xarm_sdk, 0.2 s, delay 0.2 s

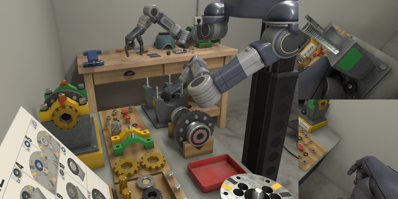R 450 -391 248, 0 0 -100, 100 9 0, 38, tips 15 10 124, 15 83 125, 6 44 74, -10 40 66, -21 39 60. L 328 -158 19, 1 0 -100, -98 21 -1, 15, tips 15 -25 125, 15 -66 126, 7 -44 68, -10 -41 61, -22 -40 55. Base. Camera 720 835 505, -25 -89 -39, -96 29 -5
right.set_servo_cartesian([449.8, -391.4, 248.1, 179.8, -0.2, 95.3])
right.set_gripper_position(336)
right.move_thumb(15.3, 10.3, 124.4)
right.move_index(15.3, 82.9, 125.2)
right.move_middle(6.2, 43.5, 74.3)
right.move_ring(-9.7, 40.4, 66.4)
right.move_little(-21.3, 39.1, 59.6)
left.set_servo_cartesian([328.4, -157.9, 19.4, -179.2, 0.1, -102.0])
left.set_gripper_position(132)
left.move_thumb(15.4, -25.3, 124.7)
left.move_index(14.8, -66.0, 125.7)
left.move_middle(6.6, -44.3, 68.0)
left.move_ring(-9.6, -41.3, 60.7)
left.move_little(-21.6, -40.1, 55.0)
base.move(0.0, 0.0, 0.0)

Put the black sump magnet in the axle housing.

right.set_servo_cartesian([449.8, -391.6, 248.1, 179.8, -0.2, 95.3])
right.set_gripper_position(337)
right.move_thumb(15.3, 10.6, 124.4)
right.move_index(15.3, 83.1, 125.2)
right.move_middle(6.2, 43.5, 74.4)
right.move_little(-21.1, 39.1, 59.7)
left.set_servo_cartesian([328.2, -158.1, 19.0, -179.1, 0.1, -102.0])
left.set_gripper_position(193)
left.move_thumb(15.2, -20.1, 124.7)
left.move_index(14.8, -70.9, 125.9)
left.move_middle(6.5, -44.3, 67.9)
left.move_ring(-9.7, -41.4, 60.6)
left.move_little(-21.2, -40.3, 55.8)
